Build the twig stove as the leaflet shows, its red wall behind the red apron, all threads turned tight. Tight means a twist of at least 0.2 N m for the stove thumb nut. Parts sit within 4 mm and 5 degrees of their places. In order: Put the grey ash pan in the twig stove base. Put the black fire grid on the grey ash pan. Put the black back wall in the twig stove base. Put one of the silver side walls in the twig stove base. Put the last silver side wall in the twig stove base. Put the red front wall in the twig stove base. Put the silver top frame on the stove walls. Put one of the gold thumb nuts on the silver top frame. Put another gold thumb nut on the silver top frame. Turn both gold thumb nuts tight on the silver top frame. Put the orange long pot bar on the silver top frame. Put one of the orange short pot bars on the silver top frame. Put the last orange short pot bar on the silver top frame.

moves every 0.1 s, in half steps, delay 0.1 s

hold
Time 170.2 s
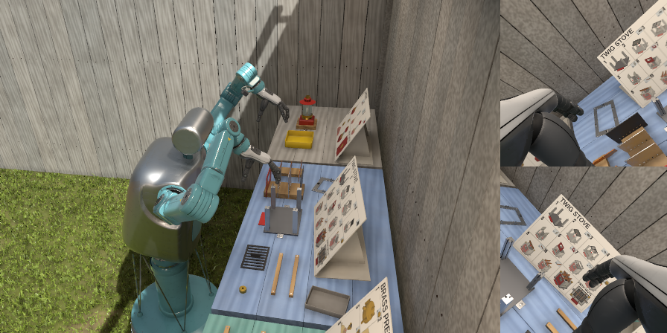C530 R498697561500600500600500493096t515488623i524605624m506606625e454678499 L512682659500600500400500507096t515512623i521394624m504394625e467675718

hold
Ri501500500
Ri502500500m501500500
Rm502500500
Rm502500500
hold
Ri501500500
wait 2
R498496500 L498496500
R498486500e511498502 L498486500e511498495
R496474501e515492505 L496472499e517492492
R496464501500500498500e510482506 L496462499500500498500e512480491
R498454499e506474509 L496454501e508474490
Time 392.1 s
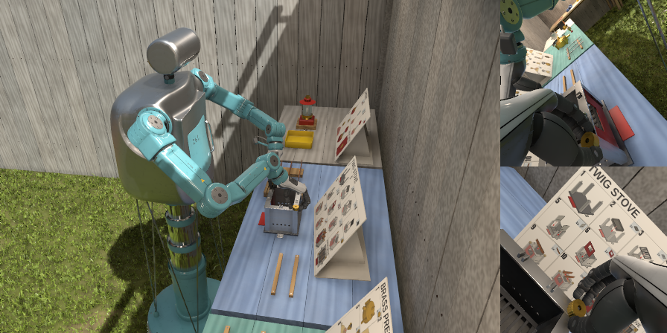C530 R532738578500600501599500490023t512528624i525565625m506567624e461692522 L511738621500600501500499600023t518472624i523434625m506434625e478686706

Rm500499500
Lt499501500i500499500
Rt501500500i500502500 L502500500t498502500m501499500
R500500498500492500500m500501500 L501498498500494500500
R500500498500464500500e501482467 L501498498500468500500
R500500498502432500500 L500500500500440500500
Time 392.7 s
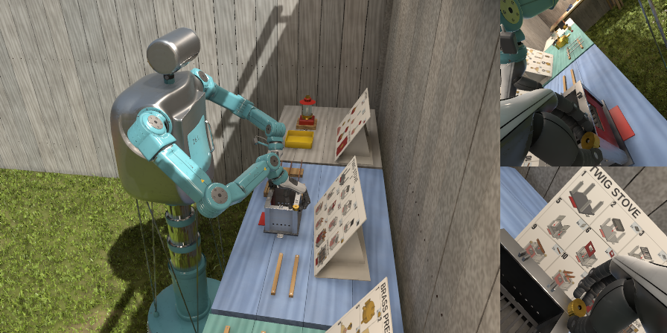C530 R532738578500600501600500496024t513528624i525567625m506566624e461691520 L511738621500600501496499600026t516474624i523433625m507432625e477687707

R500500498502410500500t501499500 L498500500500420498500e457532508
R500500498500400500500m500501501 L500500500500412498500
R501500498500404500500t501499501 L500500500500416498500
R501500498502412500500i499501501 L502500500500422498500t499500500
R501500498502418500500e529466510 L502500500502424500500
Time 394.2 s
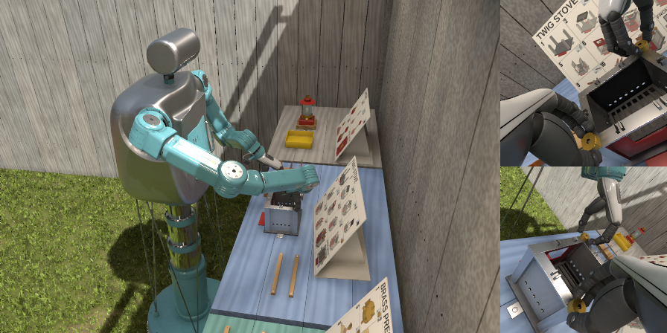C530 R532738578500600501488499599018t516531624i524564625m506564625e475675527 L511738621500600500400500499027t515474624i523432625m507432625e458710685

R500500502498532500500
R500500502498564500500
R500500500500580500500e467504428
R500500500500582500500
R500500500500582502500e472508457
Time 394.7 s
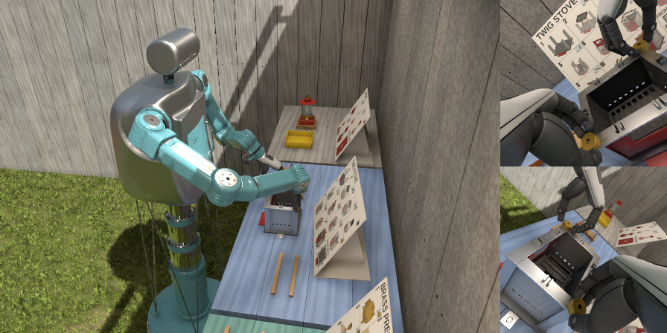C530 R532738577500600500533500594018t512531624i524564625m507564625e469676513 L511738621500600500400500499027t515474624i523432625m507432625e458710685

R499500502502582501500t506514496
R500500502502582500500
R500500502500572500500t509513496
R499500502500556500500
R499500502500544500500t511511497m499497499
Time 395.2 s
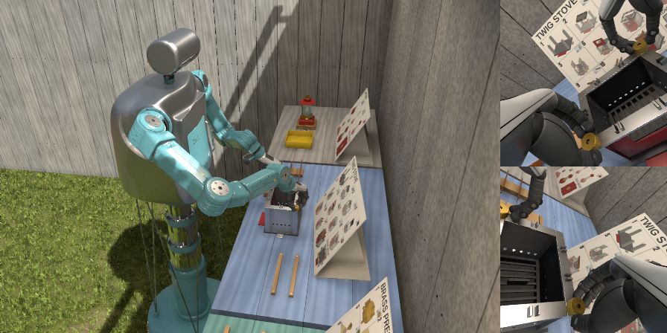C530 R532738577500600501586500551016t509532623i524564625m507563624e463682510 L511738621500600501400500499027t515474624i523432625m507432625e458711685

R497500505500538500500
R497498507500536500500t512510498m500500499
R498498509500536502500t512509498m500501500
R499500506500538502500
R499500506500538500500t509512497
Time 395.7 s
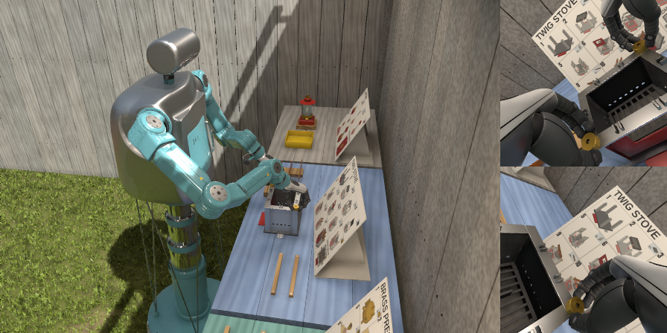C530 R532738577500600501598500518017t513531624i524564625m506562624e462687515 L511738621500600501400500499027t515474624i523432625m507432625e458711685

R501500504500538500500m500499500
R500500502499538502500t506513496m500498499
R502500501499538502500m500497499
R502500500500496500500
Rt502514496i498494498m500495498
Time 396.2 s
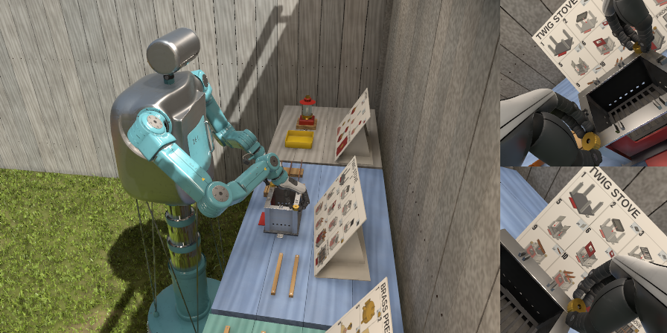C530 R532738578500600501599500488017t519531624i524563625m506564624e462690520 L511738621500600500400500499027t515474624i523432625m507432625e458711685

R499500496t500513496
hold
hold
Rt498509498i500495499m500496500 Lt500502500i500498500m500498500
Rt497509498
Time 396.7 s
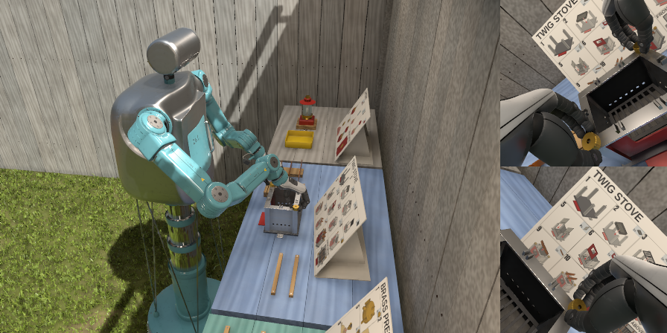C530 R532738578500600502600500497017t520532624i524563625m506564625e462690519 L511738621500600500400500499028t515475624i523431625m507431625e458711685

Rt497511497i499494498m500495498 Lt500498500i500502500m500501500
Lt500496500i500504500m500504500
Rt496511497m500496498 Lt500496500i500504500
Rt496510497i499495499 Lt500496500i500504500m500504500
Rt496511497 Lt500501500i500504500m500504500
Li500504500
